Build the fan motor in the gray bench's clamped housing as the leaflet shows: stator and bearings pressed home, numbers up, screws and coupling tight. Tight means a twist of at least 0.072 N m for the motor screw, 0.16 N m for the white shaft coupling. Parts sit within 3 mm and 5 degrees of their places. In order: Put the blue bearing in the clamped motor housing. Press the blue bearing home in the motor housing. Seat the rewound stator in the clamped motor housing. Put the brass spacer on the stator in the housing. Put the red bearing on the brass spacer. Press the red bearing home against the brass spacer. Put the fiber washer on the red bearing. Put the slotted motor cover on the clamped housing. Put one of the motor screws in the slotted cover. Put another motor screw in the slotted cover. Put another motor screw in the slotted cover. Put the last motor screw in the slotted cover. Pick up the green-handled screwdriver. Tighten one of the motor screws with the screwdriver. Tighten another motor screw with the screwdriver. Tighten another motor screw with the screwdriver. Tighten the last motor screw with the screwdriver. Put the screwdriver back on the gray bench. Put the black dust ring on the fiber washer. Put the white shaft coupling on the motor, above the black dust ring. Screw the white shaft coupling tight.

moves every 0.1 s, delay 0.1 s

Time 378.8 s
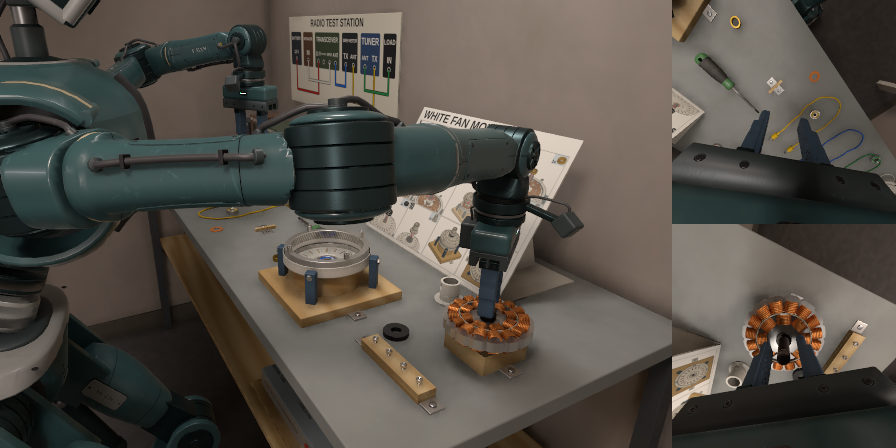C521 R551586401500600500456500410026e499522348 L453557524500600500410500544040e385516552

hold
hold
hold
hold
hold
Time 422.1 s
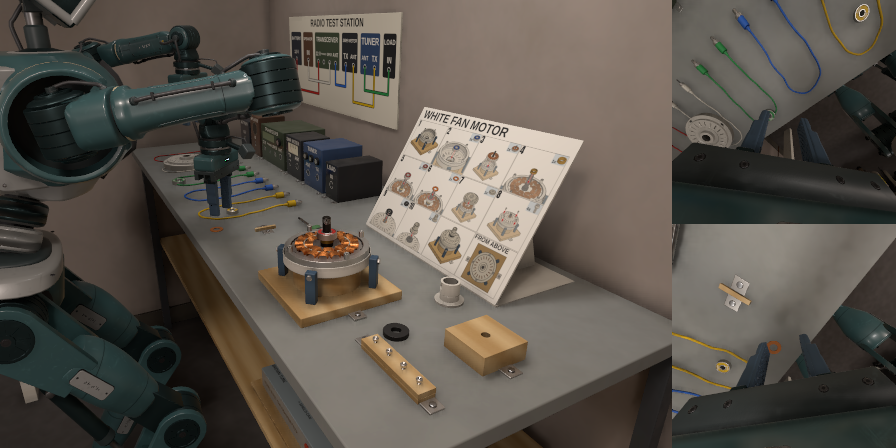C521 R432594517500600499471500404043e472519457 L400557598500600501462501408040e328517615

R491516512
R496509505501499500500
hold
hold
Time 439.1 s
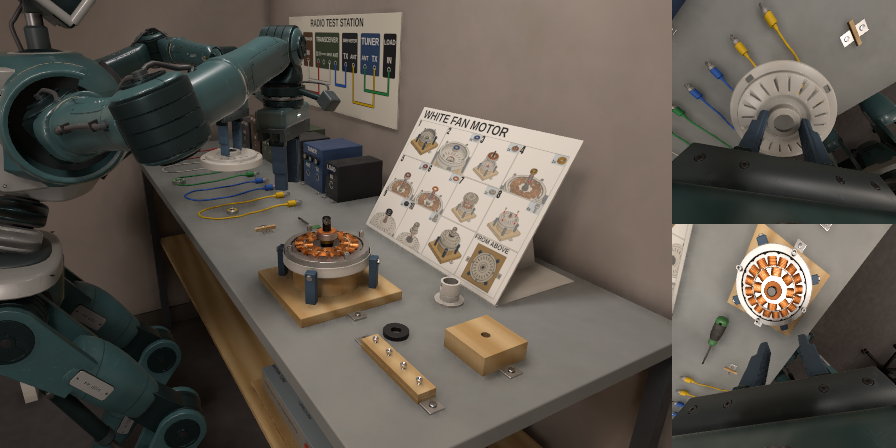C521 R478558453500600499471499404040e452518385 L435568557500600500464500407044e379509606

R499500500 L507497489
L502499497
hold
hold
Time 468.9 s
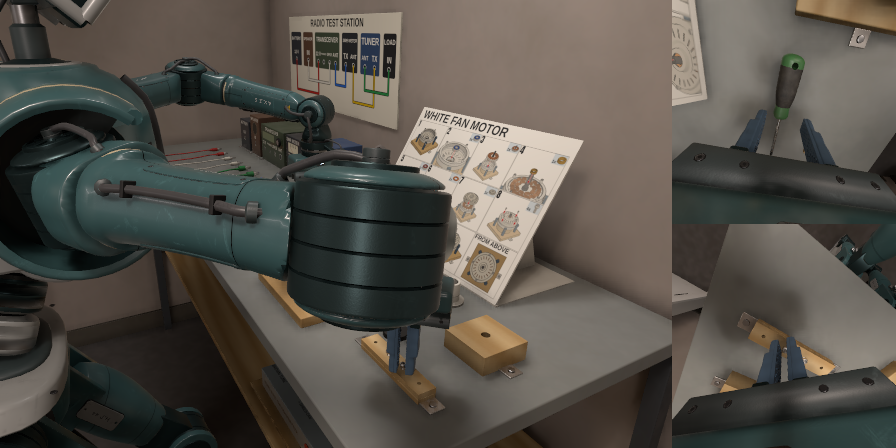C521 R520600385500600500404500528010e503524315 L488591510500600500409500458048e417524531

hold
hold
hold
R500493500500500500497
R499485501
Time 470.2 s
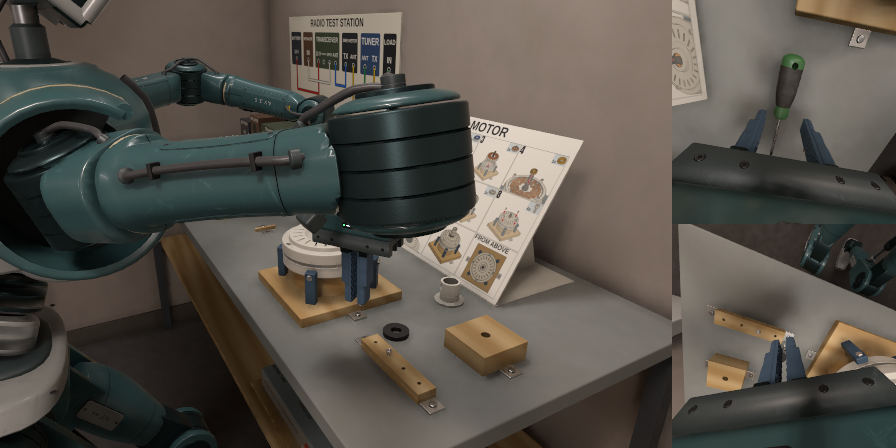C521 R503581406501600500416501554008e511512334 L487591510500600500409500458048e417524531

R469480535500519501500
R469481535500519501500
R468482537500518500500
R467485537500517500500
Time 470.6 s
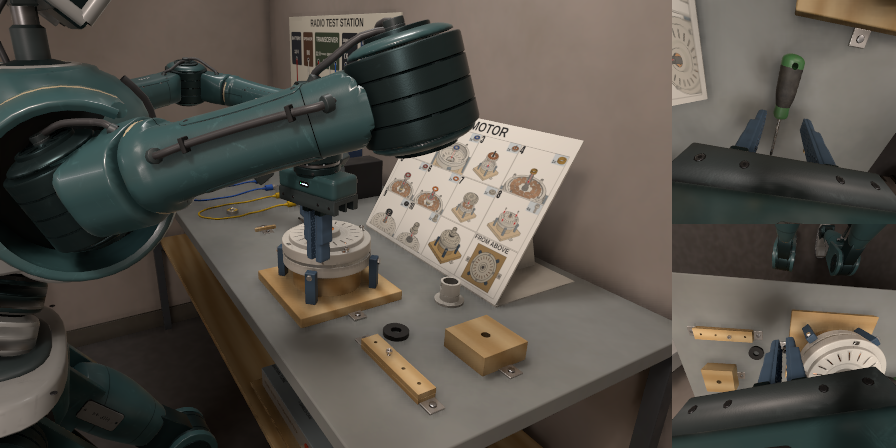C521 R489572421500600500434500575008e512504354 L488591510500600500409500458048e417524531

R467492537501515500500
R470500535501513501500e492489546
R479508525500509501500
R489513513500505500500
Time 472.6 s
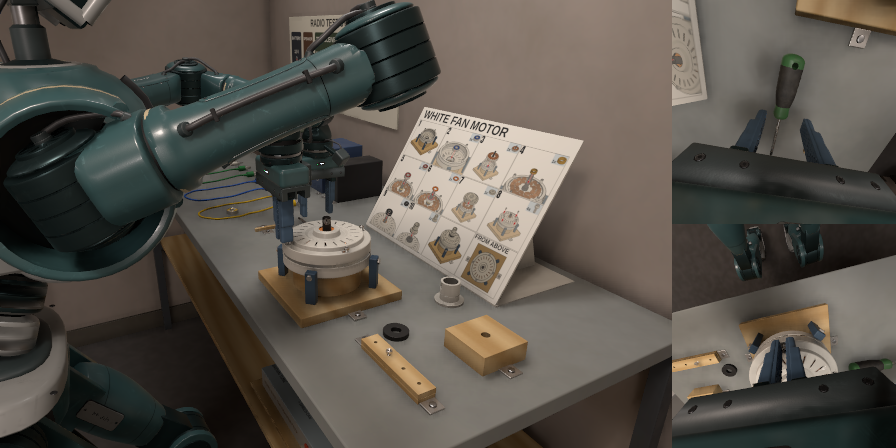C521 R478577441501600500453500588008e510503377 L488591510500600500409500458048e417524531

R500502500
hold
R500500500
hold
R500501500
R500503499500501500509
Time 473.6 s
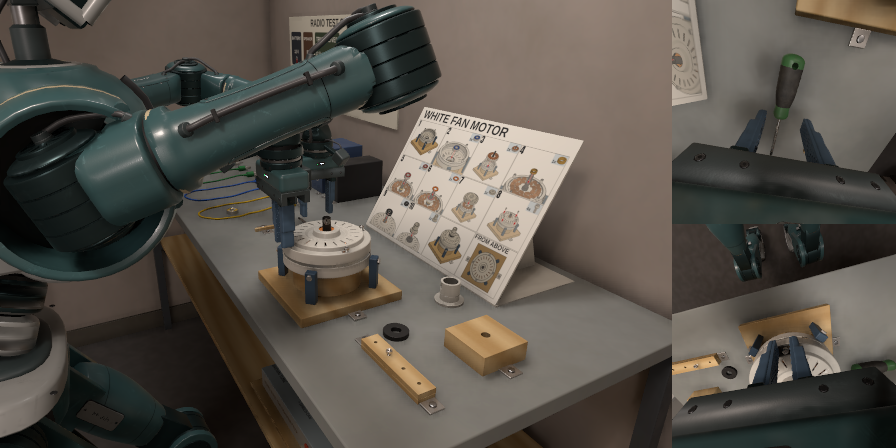C521 R478579441501600500454500589017e511504377 L488591510500600500409500458048e417524531

R501494500
R501488499
R505484493500502500500
R512484485500505500503
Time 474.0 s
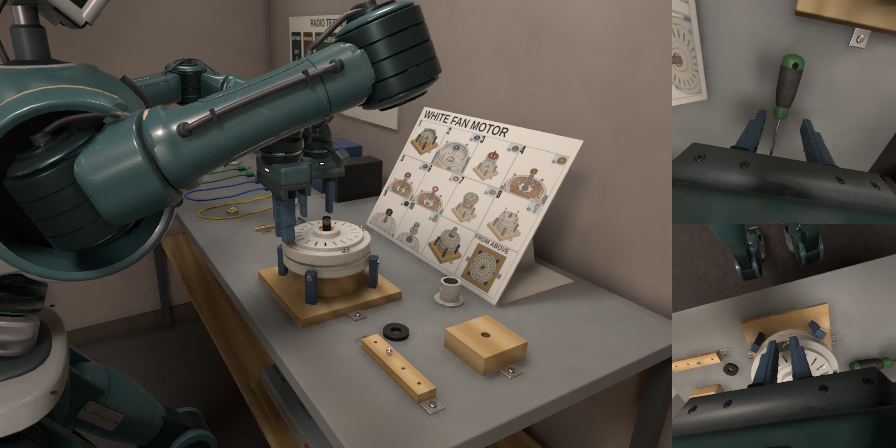C521 R479574440501600500454500589017e510502374 L487591511500600500409500458048e417524531

R522489474500509500500
R527496466500513500500
R529501464500515500500
R528503466500516500500
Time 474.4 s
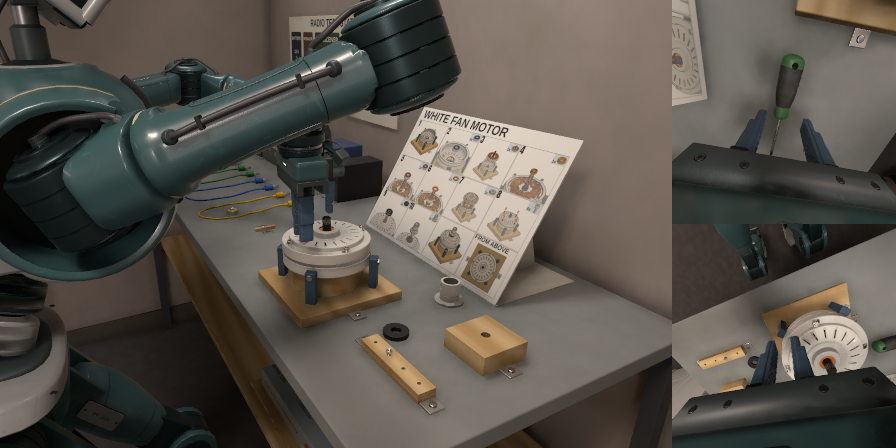C521 R489572426500600500471500596020e512502356 L488591510500600500409500458048e417524531

R526506468500517500500e497505461
R525510470500517500500
R523515472499517500500
R522520472499517500500
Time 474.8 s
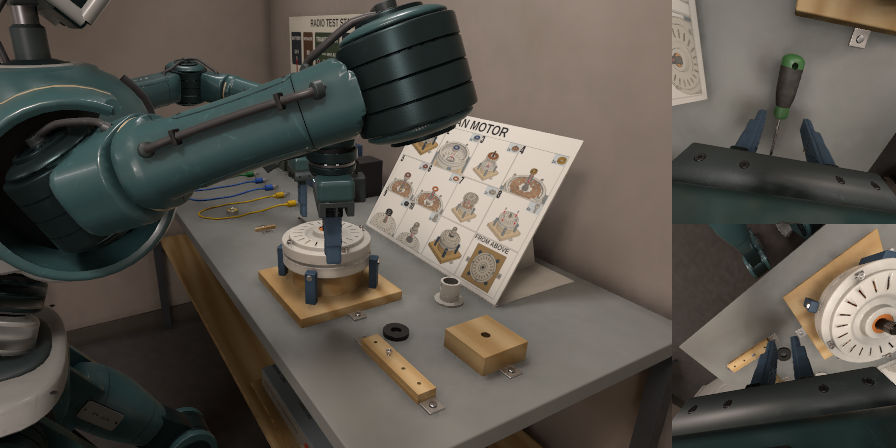C521 R500576413500600500496500600020e511506340 L487591510500600500409500458048e417524531

R522522472500516500500
R523523472500516500500
R524524472500515500500
R523524474500513500500
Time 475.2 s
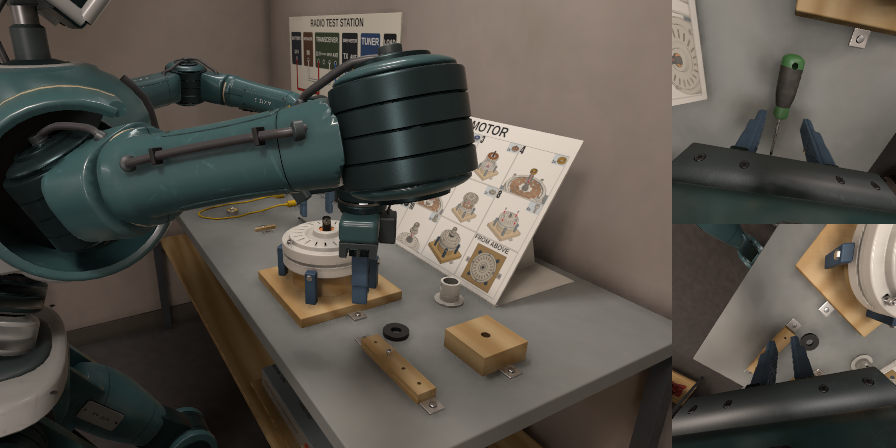C521 R510586401500600500519500598020e508513328 L488591510500600500409500458048e417524531

R516522481500509500500e495510485
R508518490500506500500e498505494
R503510496
hold
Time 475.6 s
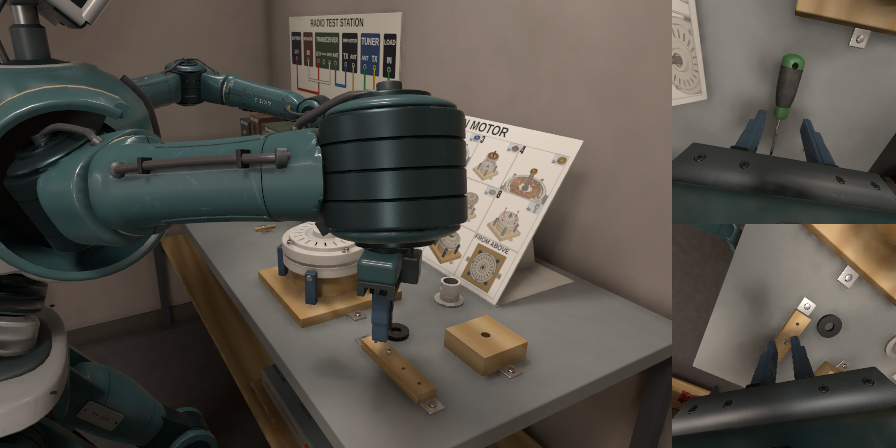C521 R515593395500600500529500596020e507516324 L487591511500600500409500458048e417524531

hold
hold
R501507501
R502515502
R501516501
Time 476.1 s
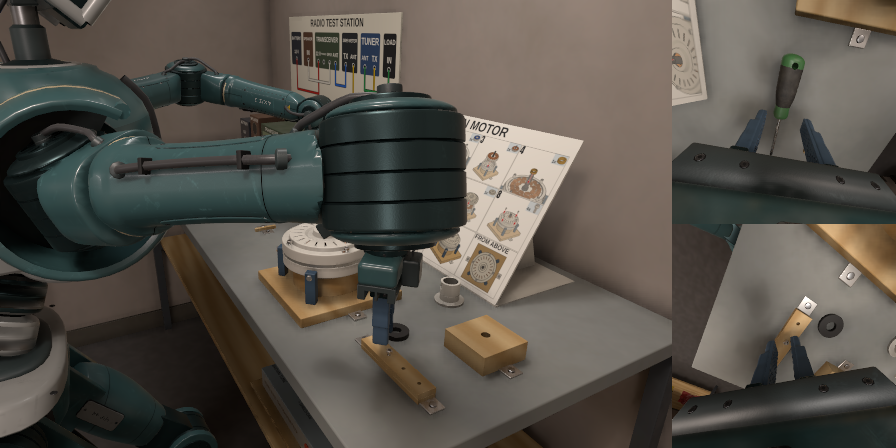C521 R515595395500600500529500596020e508518325 L487591510500600500409500458048e417524531

R500512501
R500506500
hold
hold
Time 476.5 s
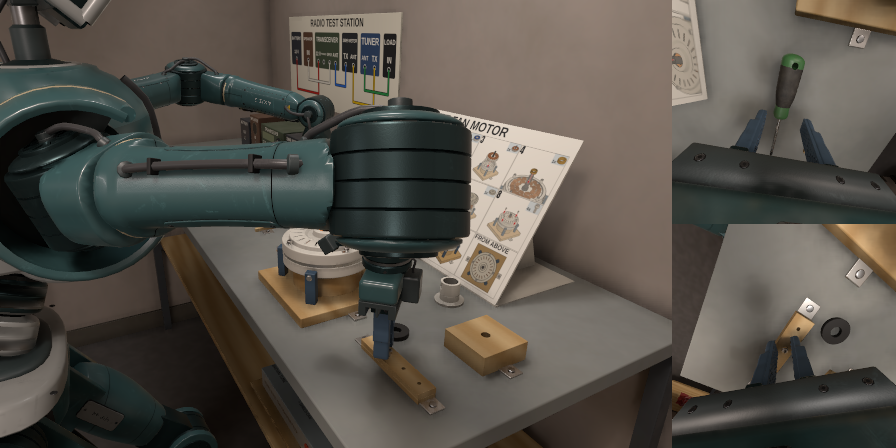C521 R515600396500600500529500596020e508519326 L488591510500600500409500458048e417524531

R500500500500500500495
hold
R500500500500500500495
R499500500500500500495
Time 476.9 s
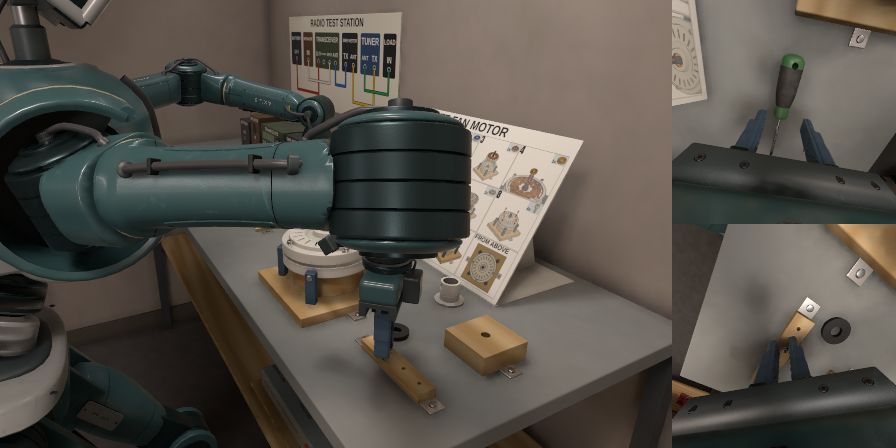C521 R515600396500600500529500596013e508519326 L488591510500600500409500458048e417524531

hold
R500500500500500500497
hold
hold
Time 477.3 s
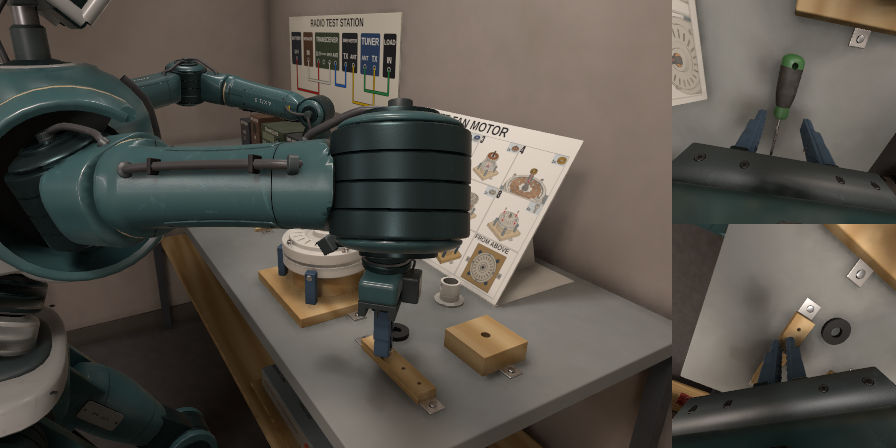C521 R515600396500600500529500596008e508519326 L488591510500600500409500458048e417524531

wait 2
R500493500500500500497
R500485501
R496477509500502500500
R492472519499504499500
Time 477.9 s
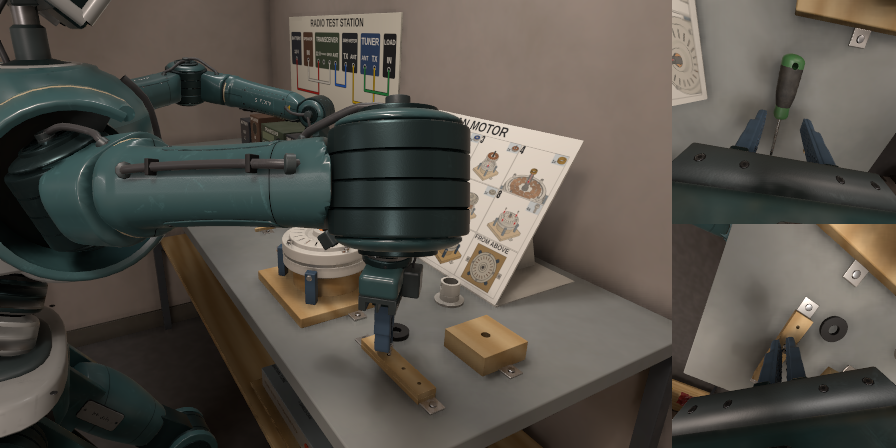C521 R515594397500600501530500595008e508517326 L488591510500600500409500458048e417524531

R488469529499507500500e507480526
R485468536500510500500e507476534
R483468540500513500500
R482468541500514500500
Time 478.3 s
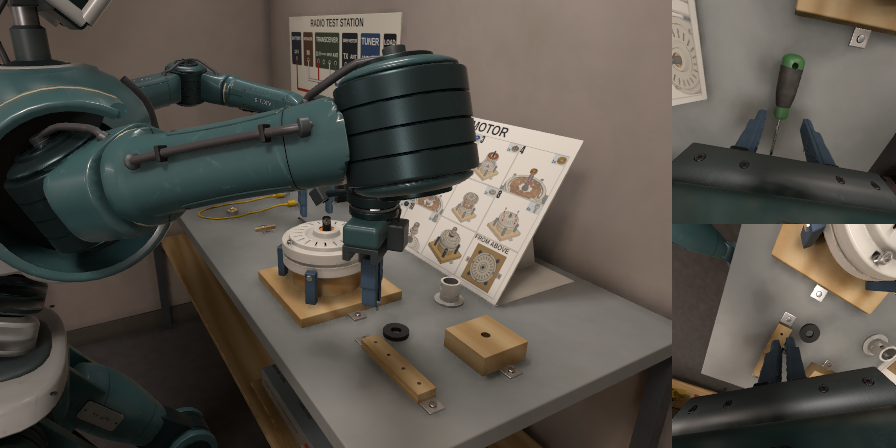C521 R509582409501600500541500591008e511508339 L488591510500600500409500458048e417524531

R482470542500515500500
R482471543500516500500
R481476544500516501500
R480481547501516501500
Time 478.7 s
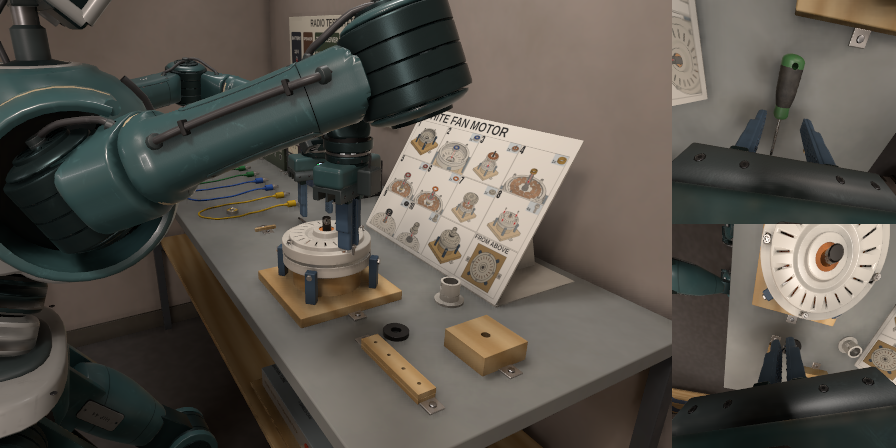C521 R502569428501600499560500580008e511499358 L488591510500600500409500458048e417524531

R480488548501516500500
R480493549500516500500
R479499551500515500500e485493553
R479505550501514500500
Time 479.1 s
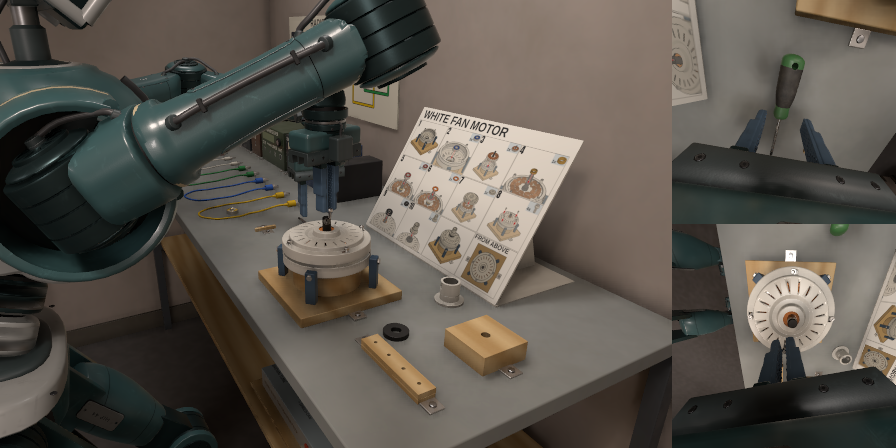C521 R493564449500600499577501563008e506496380 L488591510500600500409500458048e417524531

R480510548501512500500
R482515543500510500500
R488520529500507500500
R494520515501504500500
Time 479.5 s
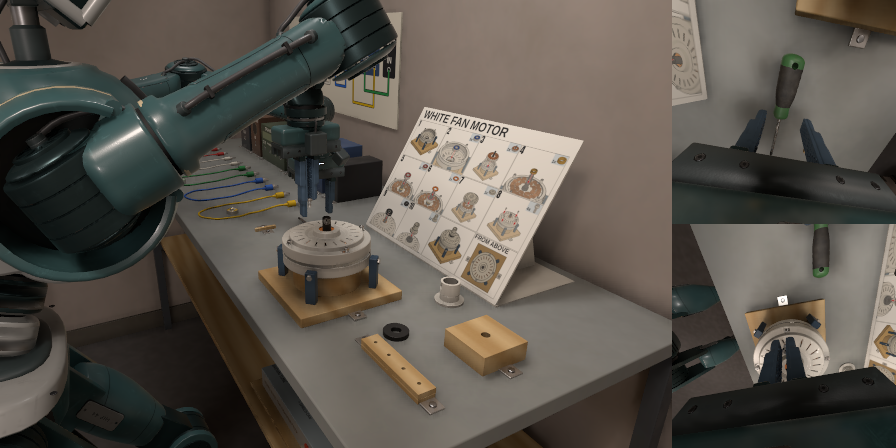C521 R484569468500600499587501549008e499499398 L488591510500600500409500458048e417524531

R499512505501502500500
R500504501
hold
hold
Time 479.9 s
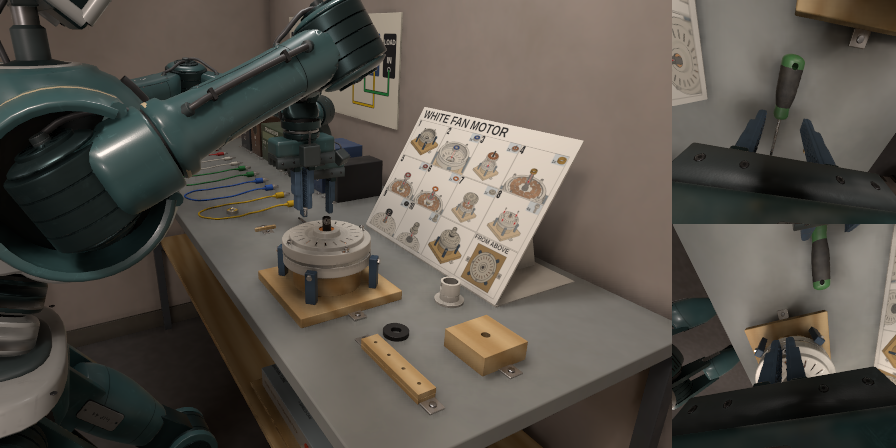C521 R483574471500600500588500547008e499501400 L488591510500600500409500458048e417524531

R504501493
R507503487
R506505490
R503506496
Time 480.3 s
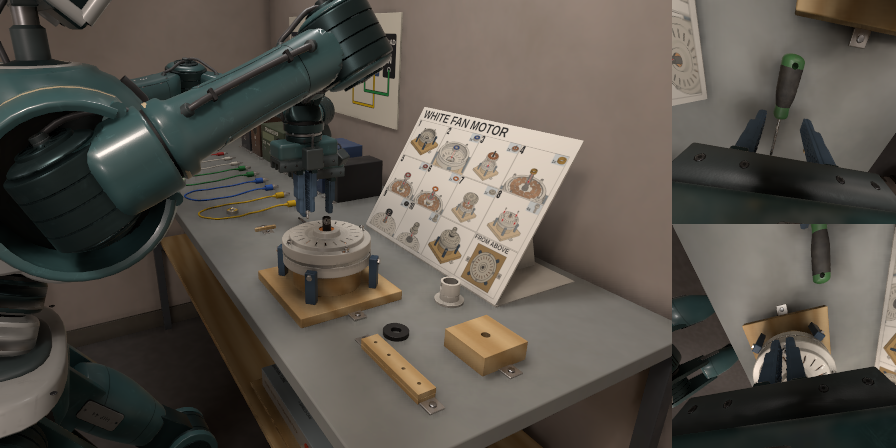C521 R485575467500600500588500547008e501500397 L488591510500600500409500458048e417524531

hold
hold
hold
R500502500
R500503500
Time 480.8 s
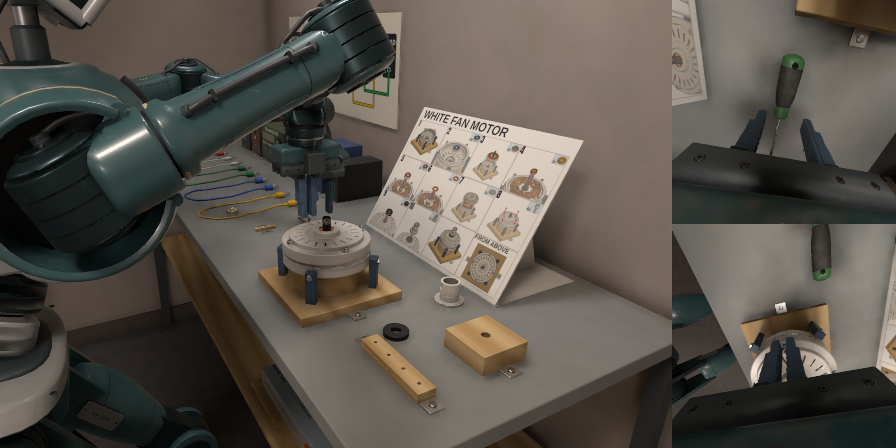C521 R486576467500600500588500547008e501501397 L488591510500600500409500458048e417524531

R500505500
R499505500
R499504500
hold
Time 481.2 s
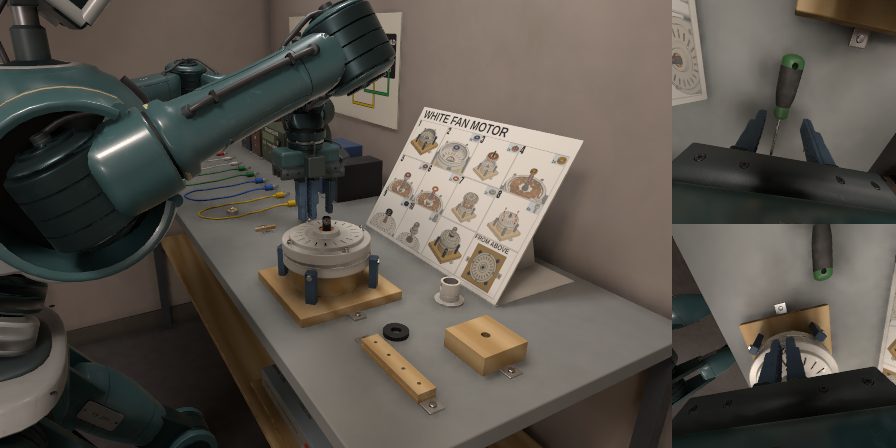C521 R486578467500600500588500547008e501502397 L488591510500600500409500458048e417524531

hold
hold
L501510500500499500500
L502519501
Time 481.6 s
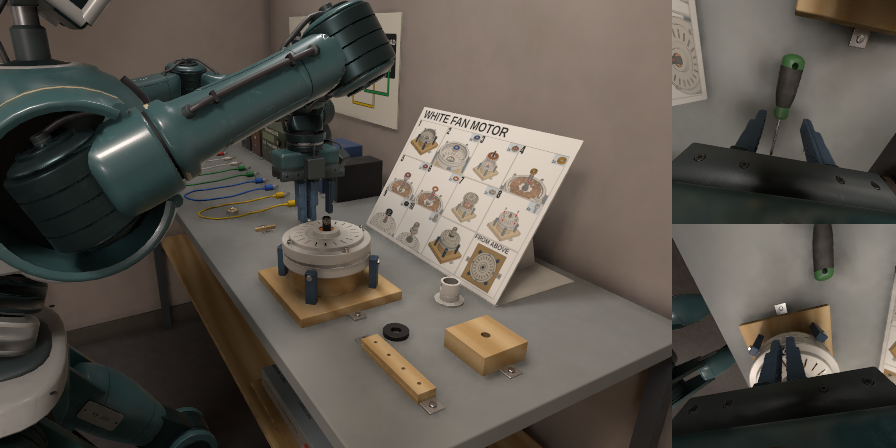C521 R486578467500600500588500547008e502502397 L488592510500600500410500457048e417525531

L502524501500499500500
L501523501
L500518500
L500512500
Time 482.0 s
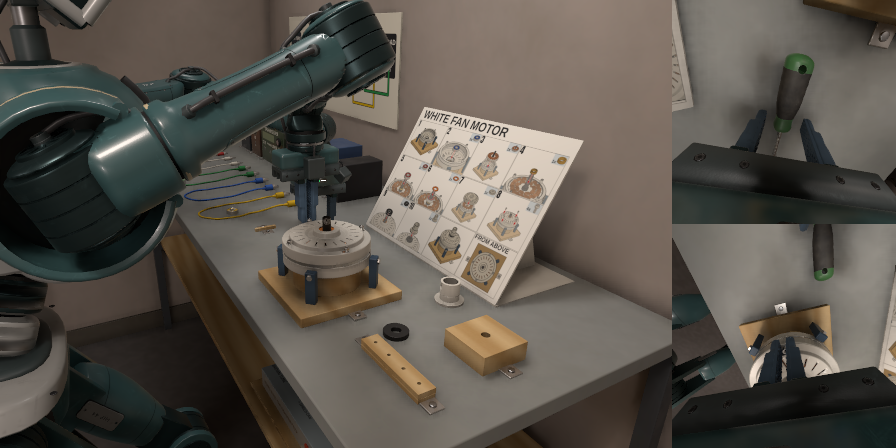C521 R486578467500600500588500547008e501502397 L488602511500600500410500456048e418529531

L500506500
hold
hold
L500499499499500500460
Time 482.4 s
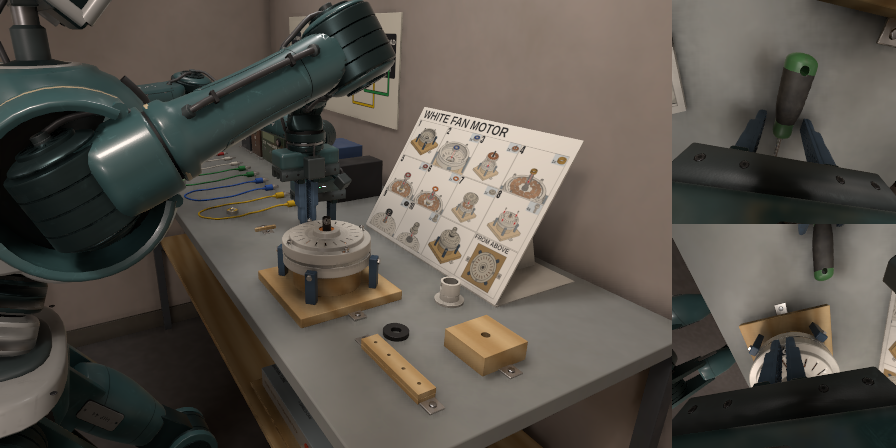C521 R486578467500600500588500547008e501502397 L488603511500600500410500456048e419530531

L500499500499500500460
L500500500500500500460
L500500500500500500467
hold
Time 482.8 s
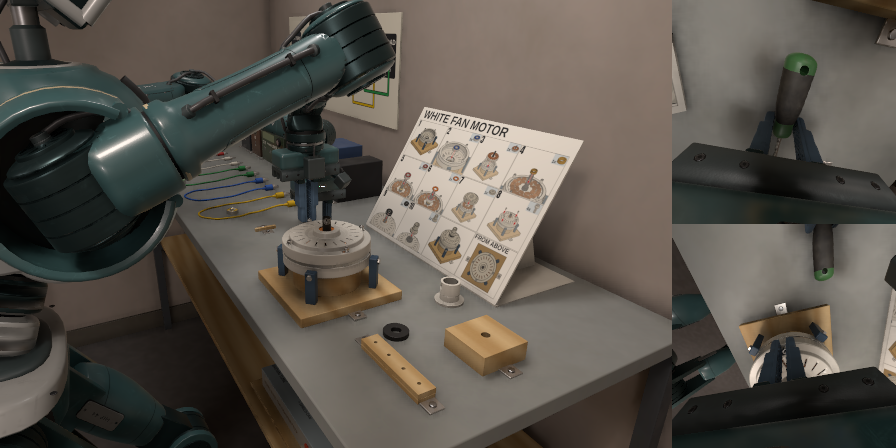C521 R486578467500600500588500547008e501502397 L488603511500600500410500456027e419530531

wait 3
R500501500
R500503500500500500509
hold
hold
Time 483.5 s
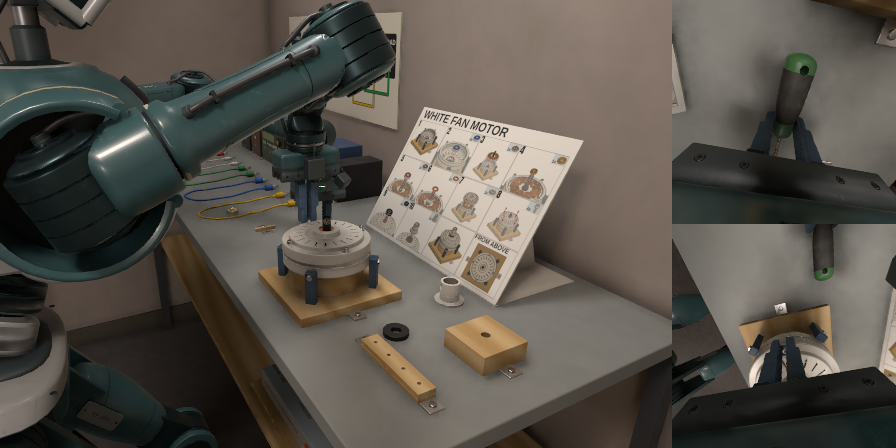C521 R486578467500600500588500547014e502502397 L488603511500600500410500456026e419530531

hold
R500498499 L500499500
R500489499 L500491500
R500480500 L500480500
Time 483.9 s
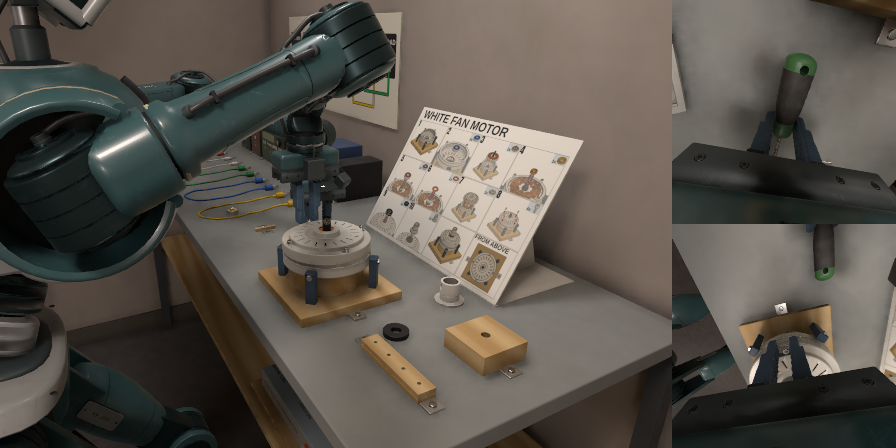C521 R486577467500600500588500547017e501501397 L488602511500600500410500456026e418529531

R500477500 L500469500
R500479499501499500538 L500462501e497480500
R501481495503494501500 L500455501
R502482490505488502500 L500450500
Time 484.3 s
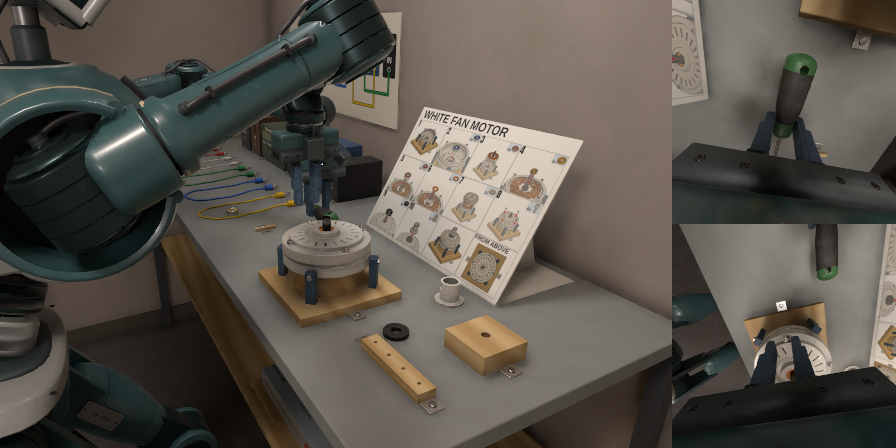C521 R486568466499600502587500550030e501497393 L488586511500600499410500456026e417522531

R503477484509481503500 L500447498498500499500
R503472479512476504500 L500447496494499497500
R504470477513474503500 L499452484490499495500
R504470477513474502500 L497460471487499494500
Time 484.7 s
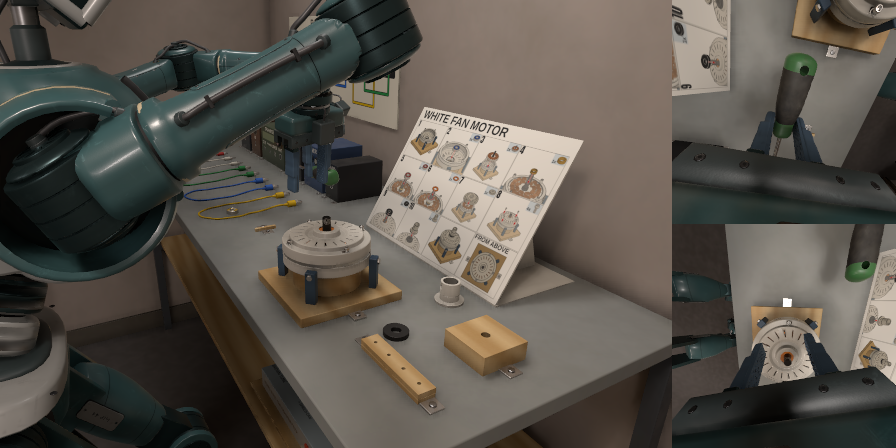C521 R487556458492598516566493575055e508497376 L488564508505599491410500456026e413515532

R504470477514474501500 L495472458485499493500
R504469477515474500500 L493482449483499492500e489500504
R504468477515475498500 L492487444482499492500
R503468477516475497500 L493487444482499492500
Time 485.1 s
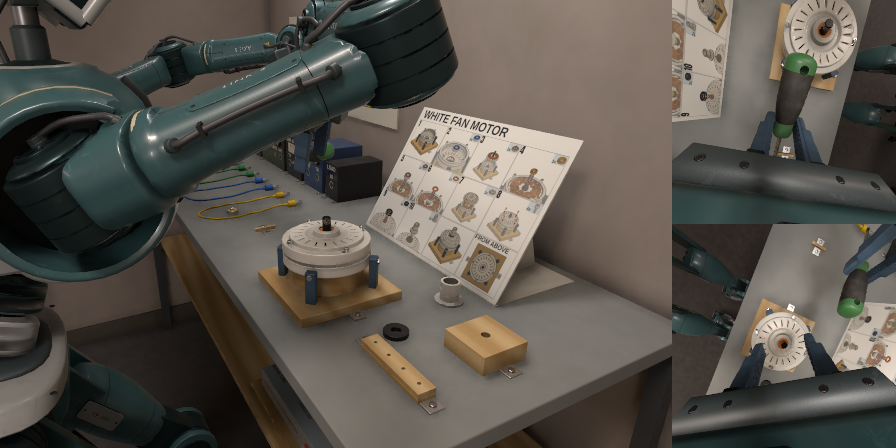C521 R489543448483593533534474590055e511501356 L486554487517593468411500454026e409515533

R503469477516476497500 L493488445483499492500
R504469477517476496500 L493487445484499492500
R504469477518477494500 L492487447485499493500
R503470479518478493500 L493488451487499494500e502498499
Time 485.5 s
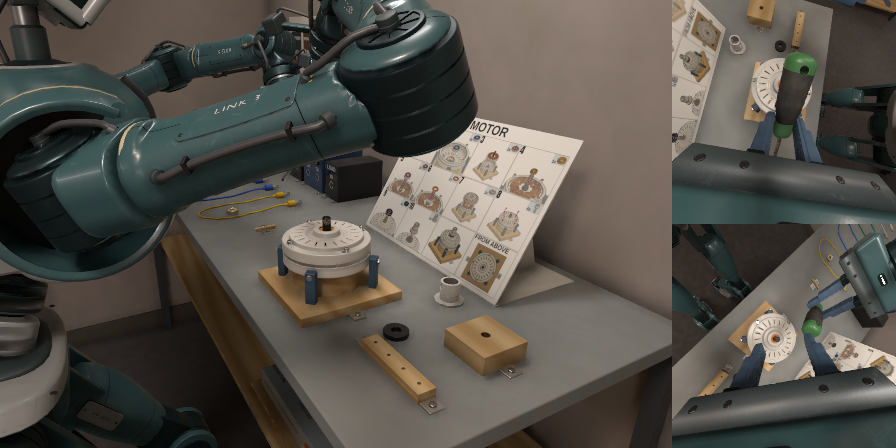C521 R490529438475584549499450586055e511507340 L483548464528581448412500453026e407517534

R500477485518479493500 L494490461491499495500e505496497
R496487493518480493500 L496493472495500497500
R494499503515485493500 L498497486497500499500
R494507509510490495500
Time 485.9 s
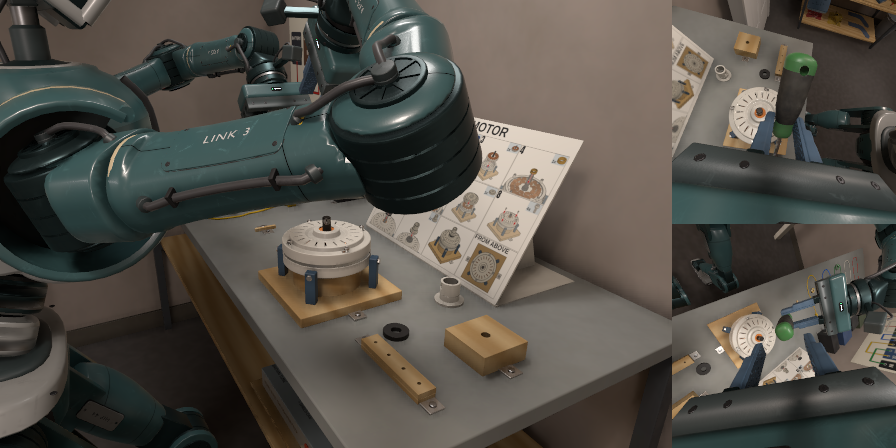C521 R489523434468573561471431567055e510514332 L481545451532575441412500453026e409516533

R496506507505495497500
R498503503502498499500
R500500500
hold
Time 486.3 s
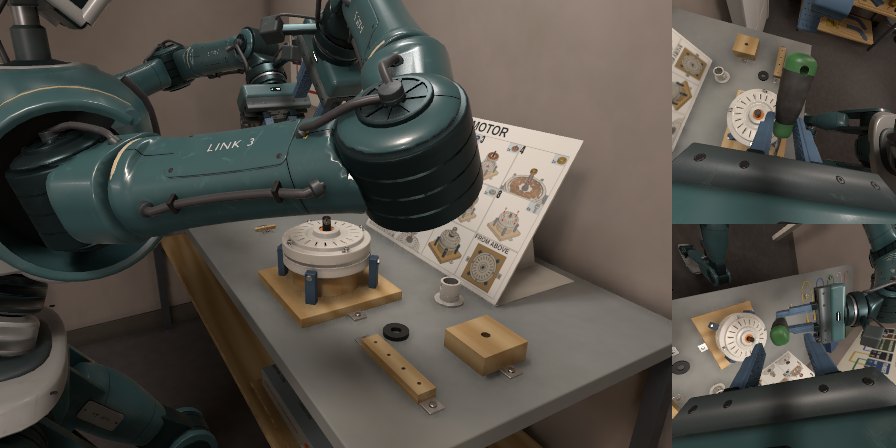C521 R488525436467571563466429562055e511516333 L481545451532574441412500452026e409516533

R500501501 L500500500
R497509504
R495518508
R493522513
R491522516
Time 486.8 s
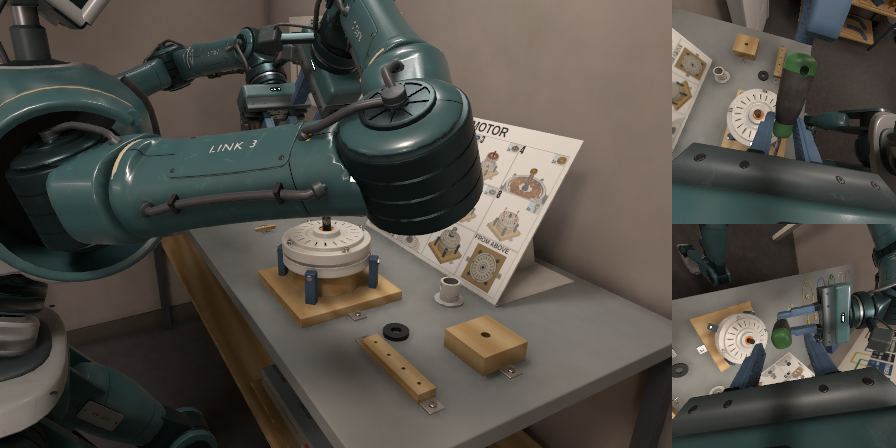C521 R487530438467571563466429562055e512517335 L481545451532574441412500452026e409516533

R490520517500500501500
R491517515e504501512
R493514512e503500509
R495509508e502500506
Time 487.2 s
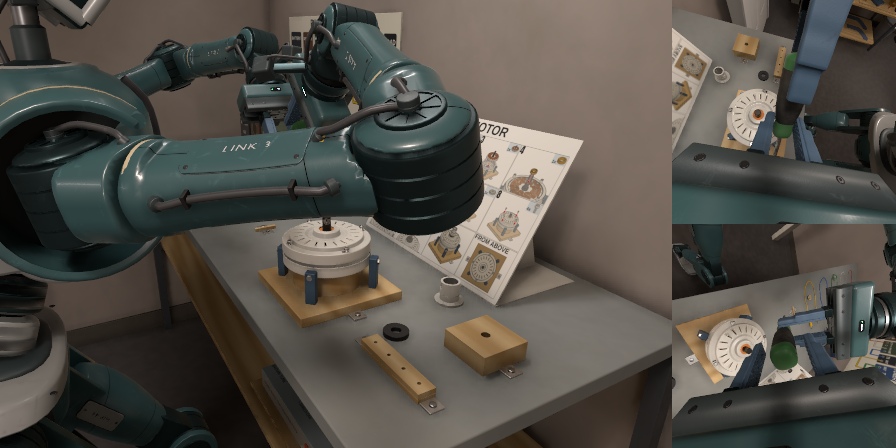C521 R483538445466571562467429562055e514518340 L481545451532574441412500452026e409516533

R498504504
R500501501
hold
R500500500500500500460
